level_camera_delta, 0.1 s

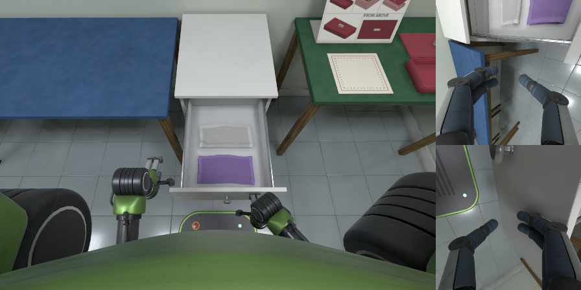R 150 898 128, 0 88 47, 1 -47 88, 33, tips 0 -27 146, 12 23 146, -12 23 146. L -222 739 234, 0 72 69, -1 69 -72, 35, tips 0 27 145, 12 -25 146, -12 -25 146. Base. Head 0 66. Camera 1610, 0 91 41, 100 0 0

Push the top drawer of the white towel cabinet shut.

R499501528505500500503t500500500i500504501m500504501 L500500500500500500499t500500500i500500500m500500500 B500500500 E499500
